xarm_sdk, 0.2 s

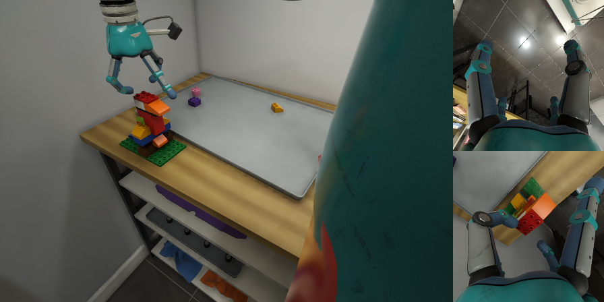R 516 -359 175, 2 -4 -100, 3 100 -4, 46, tips 0 -30 111, 93 0 111, 0 30 111, -93 0 111. L 99 518 185, 0 0 -100, 0 -100 0, 126, tips 0 73 123, 73 0 123, 0 -73 123, -73 0 123. Base. Head -58 40. Camera 121 -72 376, 41 -65 -64, -85 -53 0
right.set_servo_cartesian([516.4, -359.3, 175.3, -177.5, 1.0, 178.1])
right.set_gripper_position(309)
right.move_thumb(0.0, -29.7, 111.1)
right.move_index(92.9, 0.0, 111.5)
right.move_middle(0.0, 29.6, 111.1)
right.move_ring(-92.9, 0.0, 111.5)
left.set_servo_cartesian([99.0, 517.9, 185.4, -179.9, 0.0, 0.0])
left.set_gripper_position(850)
left.move_thumb(0.0, 72.7, 123.1)
left.move_index(72.8, 0.0, 123.1)
left.move_middle(0.0, -72.8, 123.1)
left.move_ring(-72.8, 0.0, 123.1)
base.move(0.0, 0.0, 0.0)
head.move(-57.9, 39.9)

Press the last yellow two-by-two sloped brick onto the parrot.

right.set_servo_cartesian([515.9, -359.7, 179.8, -177.5, 1.0, 178.1])
right.set_gripper_position(313)
right.move_thumb(0.0, -29.9, 111.8)
right.move_index(96.0, 0.0, 108.5)
right.move_middle(0.0, 30.2, 111.2)
right.move_ring(-95.9, 0.0, 108.5)
left.set_servo_cartesian([99.1, 517.8, 185.4, -179.9, 0.0, 0.0])
base.move(0.1, 0.0, 0.0)
